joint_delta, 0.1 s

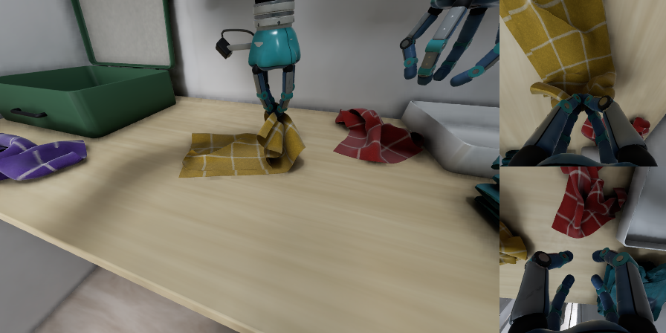R joints 96 66 -88 102 -76 80 19, 471 -262 966, 0 0 -100, -82 -57 0, 42, tips 0 -28 123, 28 0 123, 0 28 123, -28 0 123. L joints 95 16 -83 64 -84 75 98, 518 -34 897, 6 -10 -99, 85 53 0, 2, tips 0 6 124, 5 0 126, 0 -9 124, -10 0 125. Torso joints 404. Base. Head 2 36. Camera 165 3 1011, 81 3 -59, 4 -100 0

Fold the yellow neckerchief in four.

R500500500500500500500501t500500500i500500500m500501500r500500500 L493467499471488473504498t500471476i459500458m500540462r541500461
